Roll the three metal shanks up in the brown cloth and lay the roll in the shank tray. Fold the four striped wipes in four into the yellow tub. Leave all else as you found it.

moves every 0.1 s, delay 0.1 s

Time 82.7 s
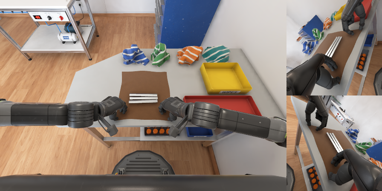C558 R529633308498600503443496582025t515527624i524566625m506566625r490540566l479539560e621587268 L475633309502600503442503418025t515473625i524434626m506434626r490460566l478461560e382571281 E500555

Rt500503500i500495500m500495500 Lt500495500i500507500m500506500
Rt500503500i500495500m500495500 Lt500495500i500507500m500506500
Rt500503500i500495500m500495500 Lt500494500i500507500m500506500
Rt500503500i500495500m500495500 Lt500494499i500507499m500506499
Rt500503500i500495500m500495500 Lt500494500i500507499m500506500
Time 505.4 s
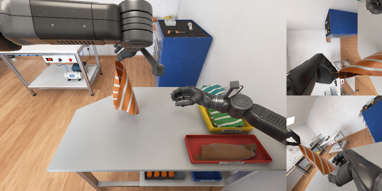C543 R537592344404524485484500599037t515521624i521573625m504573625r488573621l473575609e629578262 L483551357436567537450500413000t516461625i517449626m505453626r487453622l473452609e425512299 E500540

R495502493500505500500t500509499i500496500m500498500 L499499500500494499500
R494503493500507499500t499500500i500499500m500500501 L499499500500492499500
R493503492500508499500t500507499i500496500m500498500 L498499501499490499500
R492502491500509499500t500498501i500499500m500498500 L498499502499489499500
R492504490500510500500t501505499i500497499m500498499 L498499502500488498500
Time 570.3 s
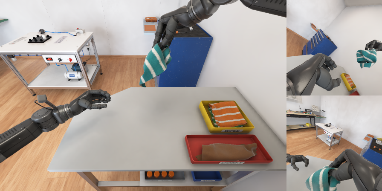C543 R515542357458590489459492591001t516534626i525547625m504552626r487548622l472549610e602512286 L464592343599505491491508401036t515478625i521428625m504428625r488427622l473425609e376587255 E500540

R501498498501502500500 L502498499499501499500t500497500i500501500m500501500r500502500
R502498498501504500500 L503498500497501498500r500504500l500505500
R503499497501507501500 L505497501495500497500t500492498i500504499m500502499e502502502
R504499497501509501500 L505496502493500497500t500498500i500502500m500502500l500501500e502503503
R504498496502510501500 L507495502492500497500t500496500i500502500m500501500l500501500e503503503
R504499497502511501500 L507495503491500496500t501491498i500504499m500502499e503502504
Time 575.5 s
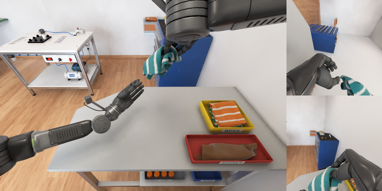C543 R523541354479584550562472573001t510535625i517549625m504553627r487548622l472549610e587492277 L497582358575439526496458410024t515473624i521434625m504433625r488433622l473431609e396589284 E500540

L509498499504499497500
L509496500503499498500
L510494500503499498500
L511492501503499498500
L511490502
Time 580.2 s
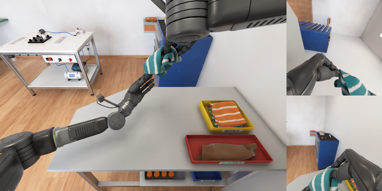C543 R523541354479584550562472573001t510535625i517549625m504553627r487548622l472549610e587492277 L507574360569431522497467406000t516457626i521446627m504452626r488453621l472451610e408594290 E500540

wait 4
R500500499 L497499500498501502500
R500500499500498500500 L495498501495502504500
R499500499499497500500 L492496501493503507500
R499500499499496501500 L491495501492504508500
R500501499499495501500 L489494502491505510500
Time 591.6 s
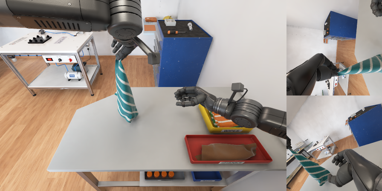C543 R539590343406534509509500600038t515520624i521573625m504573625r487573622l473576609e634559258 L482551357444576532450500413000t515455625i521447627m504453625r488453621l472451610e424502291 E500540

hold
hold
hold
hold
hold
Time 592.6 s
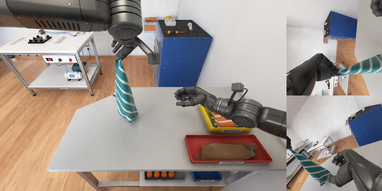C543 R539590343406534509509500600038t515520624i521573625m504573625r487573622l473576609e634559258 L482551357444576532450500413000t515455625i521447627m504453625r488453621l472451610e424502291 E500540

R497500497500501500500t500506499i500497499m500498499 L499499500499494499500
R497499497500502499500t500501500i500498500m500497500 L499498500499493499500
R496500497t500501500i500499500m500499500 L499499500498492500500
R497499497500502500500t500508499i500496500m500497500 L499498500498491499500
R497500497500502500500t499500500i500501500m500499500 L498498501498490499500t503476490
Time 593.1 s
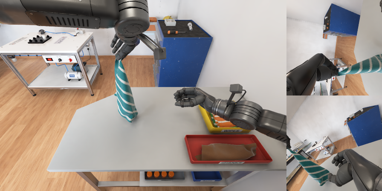C543 R538590342407535511512501599033t515523624i521571625m504570625r487570622l473572609e634564257 L482551357442578523461498408000t515455625i521447627m504453625r488453621l472451610e427501292 E500540

R496500496500503500500t500507499i500496499m500497499 L498498501498489498500
R495500496501503500500t500497501i500500501m500501500 L498499501498488498500
R496500496501503500500t500498501 L498499500497488498500
R496501496500503500500m500501501 L498498501497487498500
R496501496500504499500 L498498501498486498500e517500502
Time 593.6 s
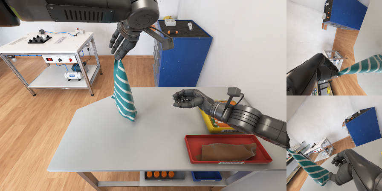C543 R537591341408535516517500599029t515525624i521569626m504570625r487570622l473572609e633570255 L481551358441580508480495402000t515455625i521446627m504452626r488453621l472451610e433502294 E500540

R495501496500504499500 L498498501498486498500
R495500495500503500500 L498498501498486498500
R495500495500503500500 L498498501498485497500
R495501495500504500500 L497499501498485497500
R495501496500504499500 L497498501498485497500
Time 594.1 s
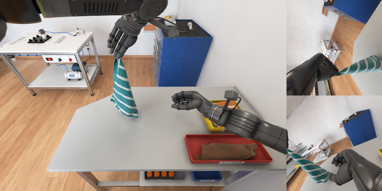C543 R535591339409535522523500597030t515525624i521569626m504569626r487570622l473572609e633574254 L481550358445583490505491401000t515454625i521446627m504453626r488453621l472451610e441503295 E500540

R495500496500504500500 L497498501498485497500
R494500495500504500500 L498498501498485496500
R495501495500504500500 L498499501498486496500
R495501495500504499500 L498499501499486496500
R495501495500504499500 L497499501499486497500e512504502
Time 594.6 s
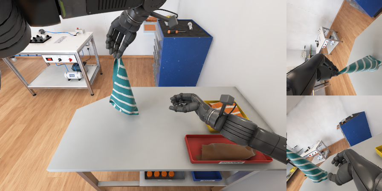C543 R533592338411535528530500595030t515525624i521569626m504569626r487570622l473572609e631579254 L481550358455585473529486405000t515454625i521446627m504453626r488453621l472451610e447506298 E500540

R495500495500503500500 L497499501499486497500
R495501496500503500500 L498498500499487496500
R495502496500504500500 L498499500499487496500
R495501495500504500500 L497499500499488496500
R495501495500504499500 L497499501500487496500
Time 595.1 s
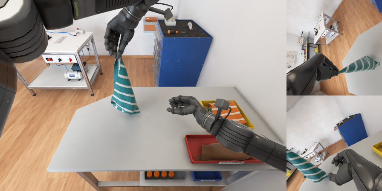C543 R531593336413536533536500593030t515525624i521569626m504569626r487570622l473572609e629584254 L481550359467587463548482414000t515454625i521446627m504452626r488453621l472451610e452509300 E500540

R495500495500504499500 L497499500500487496500e505511506
R495501495500504500500 L498499500500486496500
R496501495500504500500 L497499500500486495500
R495501495500504500500 L497499500500486495500e507502500
R495501495500505499500 L497499499500486495500
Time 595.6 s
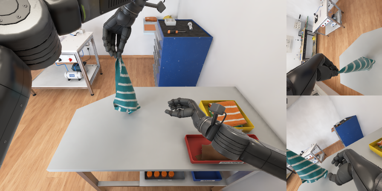C543 R530594334416536540543500590030t515525624i521569626m504569626r487570622l473572609e627588255 L480550359485589456567477430000t515454625i521446627m504452626r488453621l472451610e455513302 E500540

R494502494500505499500 L497499500501486496500e508499498
R494502494500505500500 L497500500501486496500
R495502495500504500500 L497499500501486495500e506498498
R495502495500505500500e493509504 L497500499501486495500
R495501495500505499500e493509505 L497499499502486496500e502498498
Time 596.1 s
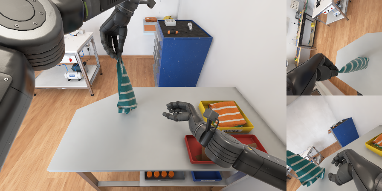C543 R528596332419537546550500587030t515525624i521569626m504569626r487570622l473572609e623595256 L480551360502590455579472446000t515454625i521446627m504452626r488453621l472451610e458514302 E500540

R495501495500505499500 L497500499502487496500
R495501495500504500500 L498499499502487496500
R495501495500504500500 L498500499502488496500e497499500
R495501495500504500500 L497500499502488496500
R495501495500504500500 L497499499502489496500
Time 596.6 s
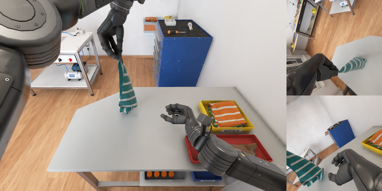C543 R526597330424537553557500582030t515525624i521569626m504569626r487570622l473572609e619600258 L480551360519590461588467466000t515454625i521446627m504452626r488453621l472451610e457513301 E500540

R495501495500504500500 L497500499501489496500
R495501495500504500500 L498501499501490497500
R495501495500503499500 L498501499502491497500
R495501495500503499500 L498501499502492497500
R495501495500503500500 L498502499502492497500
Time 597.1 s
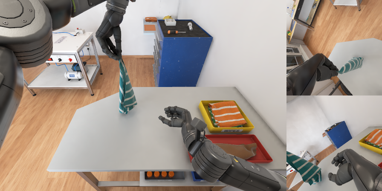C543 R524598328428538558562500578030t515525624i521569626m504569626r487570622l473572609e614605258 L480551361531590469591462481000t515454625i521446627m504452626r488453621l472451610e453512301 E500540

R495502496500504500500 L498504499501492498500
R496502496500504500500 L498505499501492498500
R496501496500503500500 L499506499501493498500
R496500496500502500500 L499507499502494498500
R496501496500502500500 L498506498502495498500
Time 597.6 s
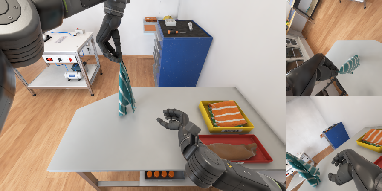C543 R523599327431538562567500574030t515525624i521569626m504569626r487570622l473572609e609610259 L480554361538589475591459492000t515454625i521446627m504452626r488453621l472451610e449512302 E500540

R497501496501502500500 L498504499501496498500
R497500497500502500500 L498503499501497499500
hold
R499499499 L499500499500499500500
hold
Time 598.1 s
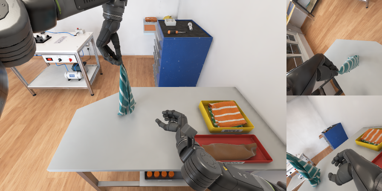C543 R521600326433538564569501573030t515525624i521569626m504569626r487570622l473572609e606612259 L480557361541589479591458496000t515454625i521446627m504452626r488453621l472451610e446512302 E500540

hold
hold
hold
hold
hold
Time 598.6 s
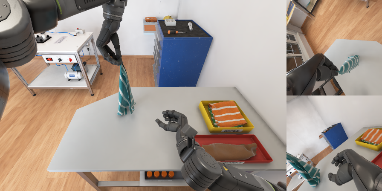C543 R522600326433538564569501573030t515525624i521569626m504569626r487570622l473572609e606612259 L480557361541589479591458497000t515454625i521446627m504452626r488453621l472451610e446512302 E500540

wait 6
R496500502501500498500t500502500i500498500m500499500r500498500l500498500
R491502505502500495500m500498500
R487504508502500493500e487503513
R485504509502500493500
R484505511502500492500
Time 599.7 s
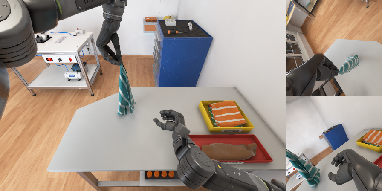C543 R520601328434540564569497573027t515526624i521567626m504568626r487568622l473570609e603613262 L480557361541589479591458497000t515454625i521446627m504452626r488453621l472451610e446512302 E500540

R482506512502501491500
R481506513502501490500
R480507513502501490500
R481507514503501490500e478501517
R480507513503501491500e478500517
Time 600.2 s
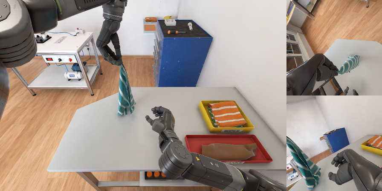C543 R511605334442547566568484572026t515527624i521567626m504567626r487568622l473570609e592616269 L480557361541589479591458497000t515454625i521446627m504452626r488453621l472451610e446512302 E500540

R480506513502501492500
R482506511501501493500
R484506510501501495500
R485505509501501496500
R487504508501500498500
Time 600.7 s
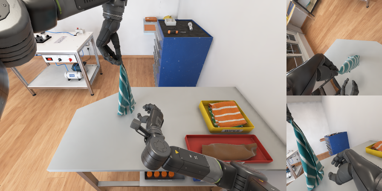C543 R502609342451553569566471569026t515527624i521567626m504567626r487568622l473570609e582616276 L480557361541589479591458497000t515454625i521446627m504452626r488453621l472451610e446512301 E500540

R489503506
R489503505
R489503505e490498505
R489503505
R490502505
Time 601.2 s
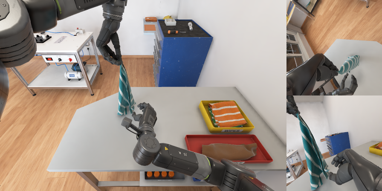C543 R496611346452553569565469569026t515527624i521567626m504567626r487568622l473570609e575617278 L480557361541589479591458497000t515454625i521446627m504452626r488453621l472451610e446512302 E500540

R491502504
R491502504
R492502503
R493501502
R495500501
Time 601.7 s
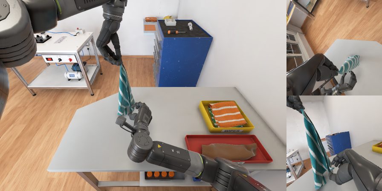C543 R491613349452553569565469569026t515527624i521567626m504567626r487568622l473570609e571617279 L480557361541589479591458497000t515454625i521446627m504452626r488453621l472451610e446512302 E500540

R497500501
hold
R499499500
hold
R500499499
hold
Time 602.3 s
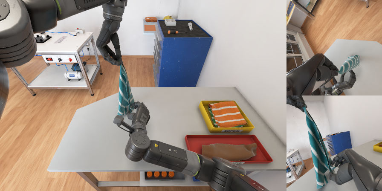C543 R489614349452553569565469569026t515527624i521567626m504567626r487568622l473570609e569617280 L480557361541589479590458497000t515454625i521446627m504452626r488453621l472451610e446512302 E500540

hold
hold
R501499499
hold
R501499499
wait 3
Rt500505500i500493500m500494500r500494500l500495500
R500499500
Ri500493499m500494499r500494500l500495500
R500499501t500504500i500493499m500494499r500494500l500495500
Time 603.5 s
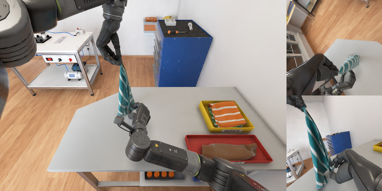C543 R489614350452553569565469569016t515531624i521561626m504562626r487562622l473566609e570617279 L480557361541589479591458497000t515454625i521446627m504452626r488453621l472451610e446512302 E500540

Rt500504500i500494500m500495500r500494500l500495500
R500500500t500504500i500495500m500496500r500494500l500495500
Rt500505500i500495500m500495500r500494500l500495500
Rt500505500i500494500m500495500r500494500l500495500
Rt500505500i500495499m500495500r500494499l500495500
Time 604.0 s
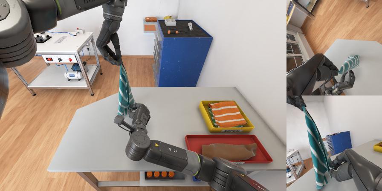C543 R489614350452553569565469569002t515537624i521553626m504555625r487553622l472558609e570617279 L480557361541589479591458497000t515454625i521446627m504452626r488453621l472451610e446512302 E500540

Rt500505500i500495499m500495500r500494499l500495500
Rt500506500m500495500l500495500
Rt500508499m500496500l500495500
Rt500508499
Rt500508497i499495498
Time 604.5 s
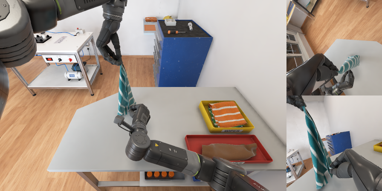C543 R489614350452553569565469569000t515540626i522551626m504548626r487547621l472550609e570617279 L480557361541589479591458497000t515454625i521446627m504452626r488453621l472451610e446512302 E500540

Rt501516494i498490496m501496498
Rt502523490i498485494m501494497
Rt503525490i498485494
Rt503523490m500495497
hold
hold
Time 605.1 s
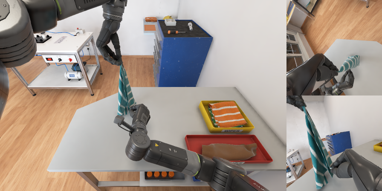C543 R489614350451553569565469569000t512543624i517551626m503546625r487546621l472549609e570617279 L480557361541589479591458497000t515454625i521446627m504452626r488453621l472451610e446512302 E500540

hold
hold
hold
hold
hold
hold
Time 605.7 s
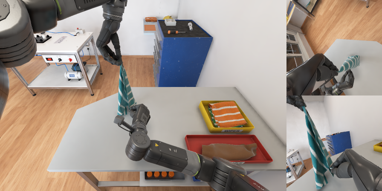C543 R489614350452553569565469569000t512543624i517551626m503546625r487546621l472549609e570617279 L480557361541589479591458497000t515454625i521446627m504452626r488453621l472451610e446512302 E500540

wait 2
R503496498499499499500 L500498497501502500500
R505494497498499499500 L498497496501504501500
R508491496497498498500e510494505 L497495494501506502500
R509490495496497498500 L496494493502508502500
R511488494495496497500 L495494492502509502500
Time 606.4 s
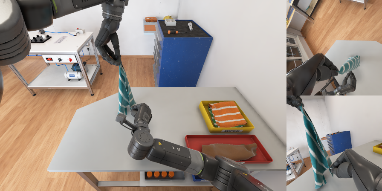C543 R492612349451557567563470572000t512543624i517551626m503546625r487546621l472549609e572616280 L479556360538590477591459491000t515454625i521446627m504452626r488453621l472451610e445510301 E500540

R512487493495496497500 L495495491502510503500
R513486493495495497500 L495494490503511503500
R514485493494495496500 L495494490503512503500
R514485493494495496500 L494495490503513503500
R513484493494495496500 L494496490503513503500
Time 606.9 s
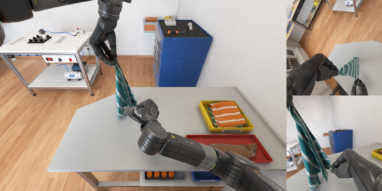C543 R498606345450565557556474579000t512543624i517551626m503546625r487546621l472549609e579612282 L476554356529592475589464472000t515454625i521446627m504452626r488453621l472451610e438505297 E500540

R512486493495495496500e514487508 L495497490503512502500
R511486493495495495500 L496498490503511502500
R511486493495495495500 L496499490503511502500e489492491
R511485493495495496500 L496498490503511502500e489491490
R511485493495495496500 L496498490503511501500
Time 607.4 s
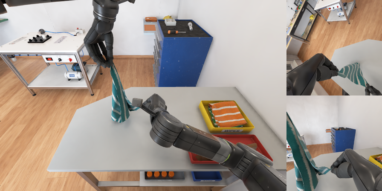C543 R503600342450573547548478585000t512543624i517551626m503546625r487546621l472549609e585606286 L474553351521594474583469453000t515454625i521447627m504452626r488453621l472451610e432501293 E500540

R511485494495495495500 L496498489503512501500
R511485493495494494500 L496499489503512501500
R511484493495494494500 L496499489504512501500
R511485493496494495500 L497499489504512501500
R510485494496495495500 L497499489504512501500
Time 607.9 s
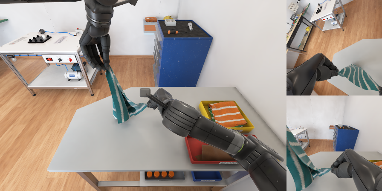C543 R510593338454582534536482591000t512543624i517552626m503546625r487546621l472549609e590600289 L471553346513596477571475434000t514454625i521447626m504451626r488453621l472451610e424499288 E500540

R510486494496495495500 L497499490504512501500
R509486493496494495500 L497500489503512501500
R509487493496494494500 L497501489503512500500
R509487493496494494500 L497501489504512500500e485499490
R509487494496495494500 L497503489504512500500e485499489
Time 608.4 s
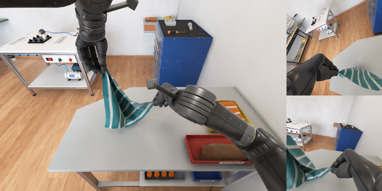C543 R515586335459588524526486596000t512543624i517552626m503546625r487546621l472549609e593593292 L469554342507598481555480419000t514454625i521447626m504451626r488453621l472451610e416498284 E500540

R509487494496494494500e506483506 L497504489504512500500
R509488494496494494500e508481506 L497505489503512500500
R508488494497494494500e509479505 L498505489504512500500
R508488493497495494500e509479505 L499506489504512499500
R507488493497495494500e507478505 L499505490504511499500
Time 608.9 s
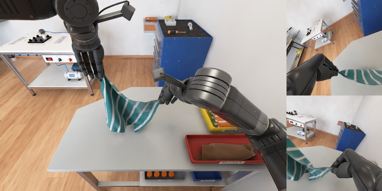C543 R519581332465592515516490598000t512543624i517552626m503546625r487546621l472549609e597585295 L468556337504599486539486409000t514454625i521447626m504451626r488453621l472451610e408499279 E500540

R507489493497494494500e508479504 L499506489503511499500
R507488493497494494500e508479503 L499506489503511499500
R506488494497494494500e507479503 L500506489503512499500
R506488494497494493500e506479503 L500507488503513499500
R506488493498493493500e506479502 L500509488504513498500
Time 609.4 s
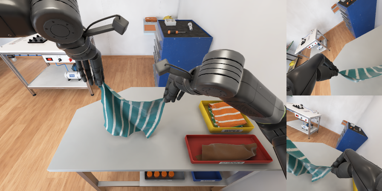C543 R523575329475597507504494600000t512543624i517552626m503546625r487546621l472549609e600574297 L468560332503600492517491402000t514454625i521447626m504451626r488453621l472451610e400502276 E500540

R506488493498493493500e506480501 L500509489504512498500
R506489493498494494500e504481501 L500509489503512498500
R506489494498494494500e505481500 L500508490503511498500
R505490494498494494500e505482500 L500508491503510498500
R504491495499495495500e505482499 L500507491502509498500
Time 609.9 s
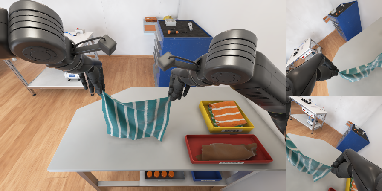C543 R527570326486599501492498600000t512543624i517552626m503546625r487546621l472549609e603564297 L468565327505600497496497400000t514454625i521447626m504451626r488453621l472451610e392508273 E500540

R503493495499496496500e504486499 L500506492501508499500
R502494497499497497500e504488499 L500504494501506499500
hold
R501498499
R501499499
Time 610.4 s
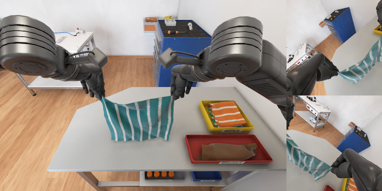C543 R528568324492600499487500599000t512543624i517552626m503546625r487546621l472549609e605557297 L468568325507600498486499401000t514454625i521447626m504451626r488453621l472451610e388512271 E500540

hold
hold
hold
hold
R500499499
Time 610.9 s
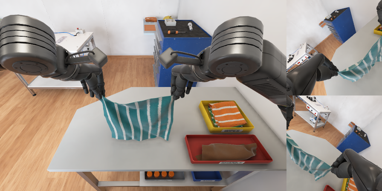C543 R528568324491600499487500599000t512543624i517552626m503546625r487546621l472549609e605557297 L468568325507600498486499401000t514454625i521447626m504451626r488453621l472451610e388512271 E500540

hold
hold
hold
hold
hold
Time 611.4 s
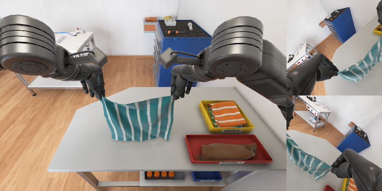C543 R528568324491600499487500599000t512543624i517552626m503546625r487546621l472549609e605557297 L468568325507600498486499401000t514454625i521447626m504451626r488453621l472451610e388512271 E500540

hold
R500504500e503499498 L500505500
R501510500501500499500e505499496 L499511500
R501515502e506498495 L499516502
R501517503500500499500e507501495 L499516504
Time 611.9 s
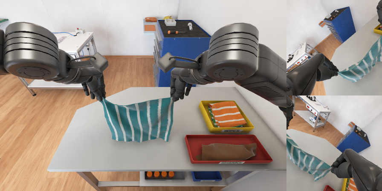C543 R528571325492600499487500599000t512543624i517552626m503546625r487546621l472549609e606557296 L467571325507600498486499401000t514454625i521447626m504451626r488453621l472451610e388513271 E500540

R501516508e503505497 L499516508
R501513512499500499500 L500513512
R500512519498500500500 L500512519499500500500
R500510525498500500500 L500511524498501500500
R500511529498500500500 L500511529497500500500
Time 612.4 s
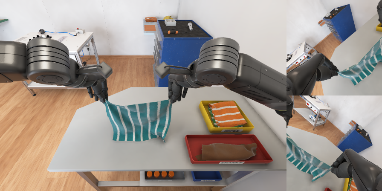C543 R528578331493600497487502599000t512543624i517552626m503546625r487546621l472549609e607559295 L467579332507600497486498401000t514454625i521447626m504451626r488453621l472451610e389516276 E500540

R500511530498500500500 L500510530497500500500
R501512528498500500500 L501511529
R501511526 L500511526e511504514
R500512524 L500513524
R500513523 L500513523
